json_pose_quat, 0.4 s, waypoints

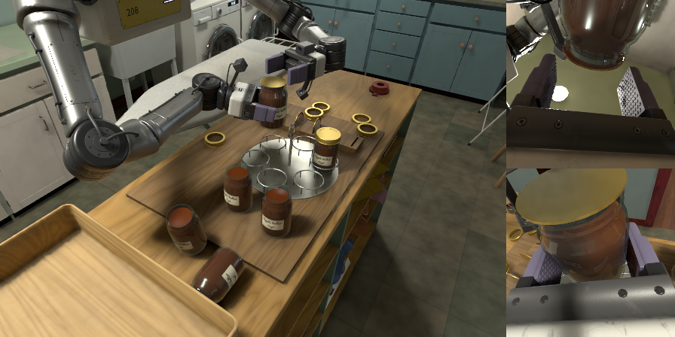R 439 29 231, 90 41 -16, 42 -91 0, 71. L 447 51 321, -34 -94 -2, 94 -34 2, 73. Base. Camera 837 -653 658, -43 65 -62, 83 56 0
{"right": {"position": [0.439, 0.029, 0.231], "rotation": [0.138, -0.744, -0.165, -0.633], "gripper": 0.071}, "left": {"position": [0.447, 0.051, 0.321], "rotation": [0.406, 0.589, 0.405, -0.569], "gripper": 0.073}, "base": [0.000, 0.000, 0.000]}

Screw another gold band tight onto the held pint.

{"right": {"position": [0.440, 0.030, 0.232], "rotation": [0.139, -0.743, -0.164, -0.634], "gripper": 0.059}, "left": {"position": [0.416, 0.082, 0.326], "rotation": [0.373, 0.688, 0.415, -0.464]}}
